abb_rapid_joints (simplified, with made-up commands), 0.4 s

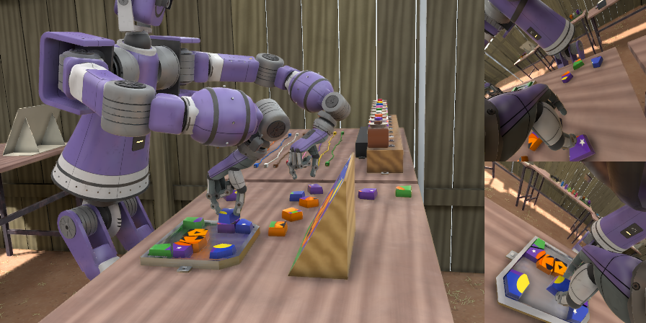R joints 98 34 -91 88 107 -106 -130, 405 -151 928, 0 1 -100, -99 -12 0, 16, tips 15 25 124, 15 68 125, 6 45 63, -10 43 56. L joints 104 63 -106 84 124 -84 -121, 392 318 901, 0 -1 -100, 68 73 -1, 27, tips 15 -18 124, 16 -76 125, 6 -44 74, -10 -40 66. Torso joints 469. Base. Camera 976 -1073 1252, -49 85 -20, 87 49 -6
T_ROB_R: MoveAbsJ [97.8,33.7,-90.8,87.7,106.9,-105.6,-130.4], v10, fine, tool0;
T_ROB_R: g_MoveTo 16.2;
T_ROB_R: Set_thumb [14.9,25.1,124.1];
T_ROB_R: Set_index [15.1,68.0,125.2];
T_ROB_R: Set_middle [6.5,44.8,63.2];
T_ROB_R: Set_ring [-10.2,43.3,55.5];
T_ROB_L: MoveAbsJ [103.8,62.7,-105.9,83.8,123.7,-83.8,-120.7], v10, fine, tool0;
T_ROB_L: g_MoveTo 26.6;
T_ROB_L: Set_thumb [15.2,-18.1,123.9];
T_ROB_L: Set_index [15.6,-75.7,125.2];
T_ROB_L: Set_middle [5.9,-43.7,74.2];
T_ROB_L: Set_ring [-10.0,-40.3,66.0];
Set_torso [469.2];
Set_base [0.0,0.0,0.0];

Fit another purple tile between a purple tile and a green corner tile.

T_ROB_R: MoveAbsJ [101.3,31.5,-99.9,81.3,103.2,-105.3,-148.1], v150, fine, tool0;
T_ROB_R: g_MoveTo 1.2;
T_ROB_R: Set_thumb [16.1,35.5,121.4];
T_ROB_R: Set_index [16.5,57.8,123.2];
T_ROB_R: Set_middle [6.5,44.8,63.1];
T_ROB_R: Set_ring [-10.2,43.3,55.6];
T_ROB_L: MoveAbsJ [102.2,54.4,-106.2,71.6,121.6,-89.8,-132.6], v150, fine, tool0;
T_ROB_L: g_MoveTo 26.8;
T_ROB_L: Set_thumb [15.3,-17.9,123.9];
T_ROB_L: Set_middle [5.8,-43.9,73.5];
T_ROB_L: Set_ring [-10.0,-40.2,66.1];
Set_base [0.0,0.1,0.0];
